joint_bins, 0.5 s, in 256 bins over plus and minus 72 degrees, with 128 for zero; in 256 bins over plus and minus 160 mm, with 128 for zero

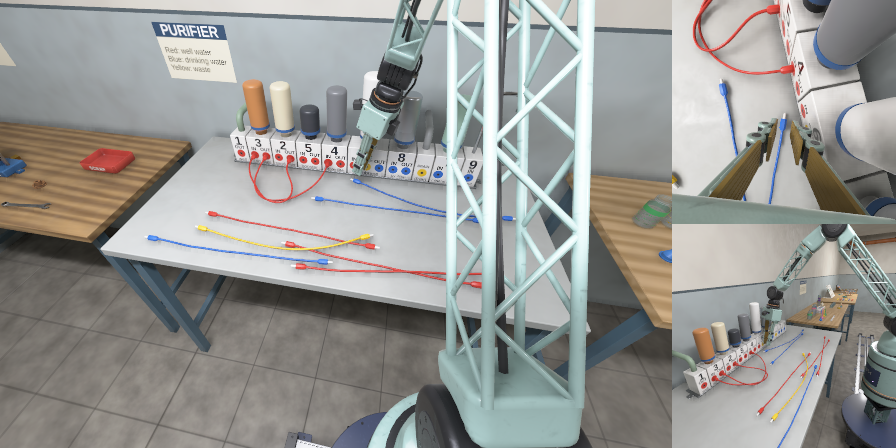R joints 23 36 104 23 32 -77, 806 -250 82, 24 13 -96, 57 -82 3, 27. Torso joints 19. Base. Head -24 45. Camera 55 177 651, 65 -29 -70, -41 -91 0

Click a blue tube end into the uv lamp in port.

127 132 132 131 118 124 39 128 128 128 128 128 128
